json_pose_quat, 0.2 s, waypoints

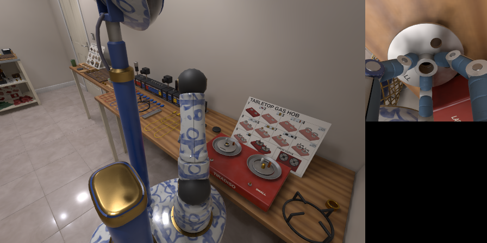R 296 322 41, 2 -4 -100, 63 -77 4, 23, tips 0 -19 146, 18 10 147, -17 9 146. Base. Camera -190 -265 731, 50 66 -56, 80 -59 1
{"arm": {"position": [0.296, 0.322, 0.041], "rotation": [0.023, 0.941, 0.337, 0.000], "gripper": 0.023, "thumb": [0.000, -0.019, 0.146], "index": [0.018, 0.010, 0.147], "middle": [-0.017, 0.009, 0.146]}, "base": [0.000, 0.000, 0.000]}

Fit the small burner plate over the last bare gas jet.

{"arm": {"position": [0.297, 0.318, 0.087], "rotation": [0.021, 0.940, 0.341, 0.000], "gripper": 0.008, "thumb": [0.000, -0.008, 0.141], "index": [0.000, 0.000, 0.138], "middle": [0.000, 0.000, 0.137]}}
